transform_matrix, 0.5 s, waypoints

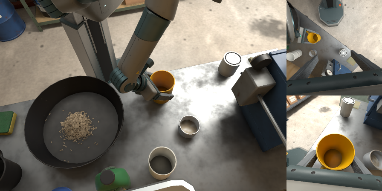R 503 -204 946, 30 57 -76, 89 -46 0, 98. L 582 -19 1328, 0 0 -100, 0 100 0, 128. Camera 679 -612 1697, -27 39 -88, 85 53 -2
right matrix: 0.355 0.886 0.299 0.503 0.676 -0.464 0.572 -0.204 0.646 -0.001 -0.763 0.946; gripper: 0.098
left matrix: -1.000 -0.001 -0.001 0.582 -0.001 1.000 0.002 -0.019 0.001 0.002 -1.000 1.328; gripper: 0.128

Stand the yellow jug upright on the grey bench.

right matrix: 0.357 0.884 0.302 0.503 0.675 -0.468 0.570 -0.204 0.645 0.000 -0.764 0.941; gripper: 0.089
left matrix: -1.000 -0.001 -0.001 0.582 -0.001 1.000 0.001 -0.018 0.001 0.001 -1.000 1.327
